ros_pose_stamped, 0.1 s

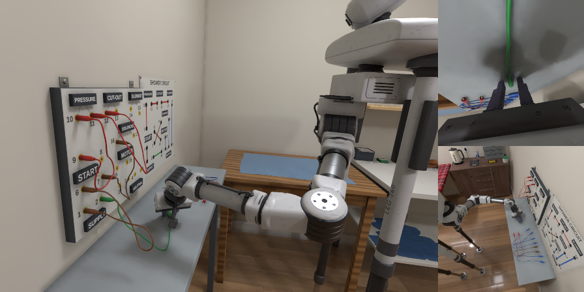R 772 20 816, 26 -59 -76, 92 39 1, 26. Base. Camera 615 773 1247, 0 -97 -24, -100 -1 6
pose: {position: {x: 0.7720, y: 0.0197, z: 0.8158}, orientation: {x: 0.522, y: 0.781, z: -0.186, w: 0.288}}
gripper: {position: 0.0256}
base: {forward: 0.0000, left: 0.0000, turn_left: 0.000}

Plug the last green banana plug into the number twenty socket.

pose: {position: {x: 0.7719, y: 0.0196, z: 0.8158}, orientation: {x: 0.522, y: 0.781, z: -0.186, w: 0.287}}
gripper: {position: 0.0026}
base: {forward: -0.0001, left: 0.0000, turn_left: 0.000}
